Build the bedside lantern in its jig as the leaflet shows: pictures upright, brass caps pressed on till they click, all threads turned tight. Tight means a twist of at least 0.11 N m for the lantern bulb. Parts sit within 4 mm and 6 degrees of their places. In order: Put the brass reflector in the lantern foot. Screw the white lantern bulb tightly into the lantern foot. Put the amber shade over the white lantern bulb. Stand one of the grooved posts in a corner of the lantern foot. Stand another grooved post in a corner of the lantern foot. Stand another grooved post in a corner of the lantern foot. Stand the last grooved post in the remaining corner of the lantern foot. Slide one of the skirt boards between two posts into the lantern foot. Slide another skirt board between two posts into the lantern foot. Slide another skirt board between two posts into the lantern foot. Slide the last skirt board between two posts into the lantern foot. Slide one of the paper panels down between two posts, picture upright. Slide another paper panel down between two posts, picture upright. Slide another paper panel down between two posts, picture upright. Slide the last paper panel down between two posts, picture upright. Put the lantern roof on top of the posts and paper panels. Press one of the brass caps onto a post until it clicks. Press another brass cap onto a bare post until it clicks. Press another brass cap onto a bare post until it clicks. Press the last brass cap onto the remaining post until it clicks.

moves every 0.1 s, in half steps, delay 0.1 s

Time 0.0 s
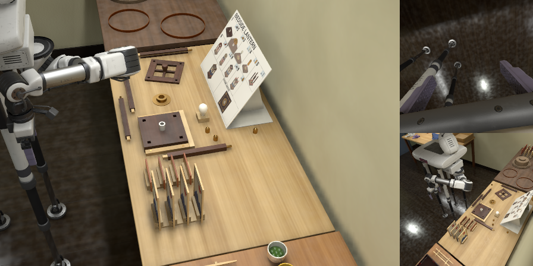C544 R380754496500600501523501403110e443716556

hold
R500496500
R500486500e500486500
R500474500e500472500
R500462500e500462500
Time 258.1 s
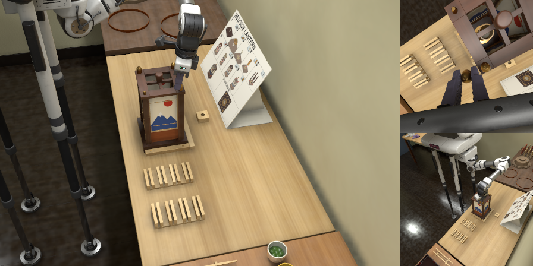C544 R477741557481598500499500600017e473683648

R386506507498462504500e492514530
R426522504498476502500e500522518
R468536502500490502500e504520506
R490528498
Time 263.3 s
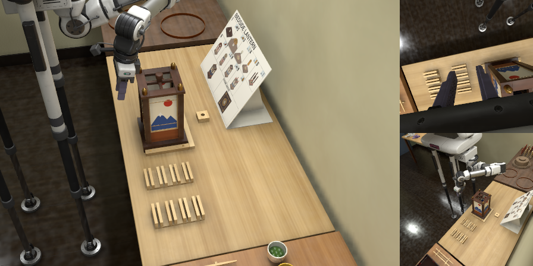C544 R441731532480598495476500597034e480684621

done
